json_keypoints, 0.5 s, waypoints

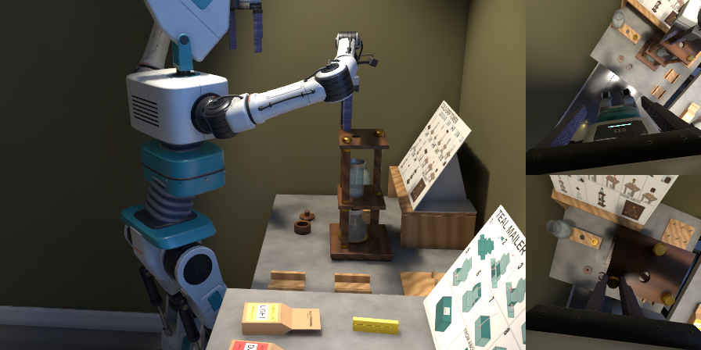R 483 -274 1111, 0 0 -100, -54 -84 0, 27. L 303 4 1350, 0 0 -100, 0 -100 0, 128. Base. Camera -721 -1444 1555, 56 75 -34, 79 -61 -3
{"right": {"points": [483.4, -274.4, 1230.9, 495.6, -254.7, 1110.8, 470.2, -294.2, 1110.9]}, "left": {"points": [302.6, 3.8, 1470.5, 302.8, -70.3, 1350.5, 302.6, 77.7, 1350.4]}, "base": [0.0, 0.0, 0.000]}

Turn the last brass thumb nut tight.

{"right": {"points": [482.7, -274.4, 1231.1, 499.0, -267.2, 1111.1, 465.7, -281.0, 1111.1]}, "left": {"points": [302.7, 3.7, 1470.7, 302.9, -70.5, 1350.8, 302.9, 77.5, 1350.6]}, "base": [0.2, 0.0, 0.001]}
